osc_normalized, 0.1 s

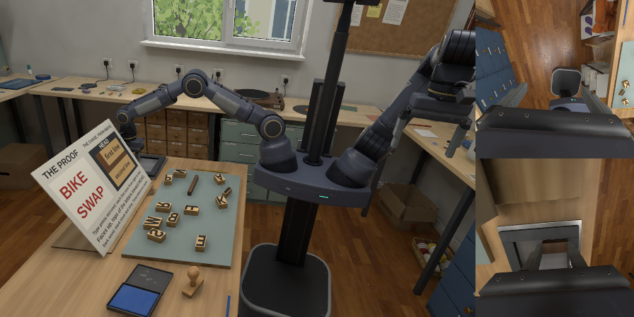R 228 -755 39, 0 1 -100, 23 -97 -1, 49. L 443 219 414, 0 0 -100, 0 -100 0, 110. Base. Camera 1176 -52 667, -87 -21 -45, -28 96 8

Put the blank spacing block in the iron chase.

[-0.001, -0.005, -0.011, 0.000, 0.000, 0.000, 0.17, 0.000, 0.000, 0.000, 0.000, 0.000, 0.000, -1.00, 0.000, 0.000, 0.000]
